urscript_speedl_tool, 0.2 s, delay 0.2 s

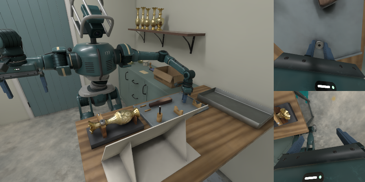R -447 262 474, 0 100 0, -88 0 -47, 110. L 373 519 849, 0 100 0, 12 0 99, 28. Base. Camera 1379, 1 46 89, 100 -2 0

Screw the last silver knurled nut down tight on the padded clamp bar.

speedl(in_tool([0.000, 0.000, 0.000, 0.00, 0.00, 0.00]), a=5) # right
rq_move(0) # right
speedl(in_tool([0.014, -0.008, -0.079, 0.00, 0.00, -0.13]), a=5) # left
rq_move(254) # left
set_base([0.000, 0.000, 0.00])
